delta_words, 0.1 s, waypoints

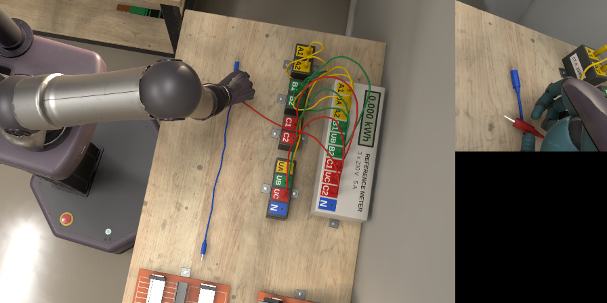R -7 1424 441, 1 100 -2, 72 1 70, 10, tips 18 29 106, 18 65 108, 7 44 74, -10 40 66, -21 39 60. Base. Camera 1435, -1 98 20, 100 2 0

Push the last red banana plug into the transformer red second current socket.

R right 1 down 11 away 1 tipaway 1 tipleft 1 close 9t500505500i501491500m500499499r500500499l500500500 B500500500
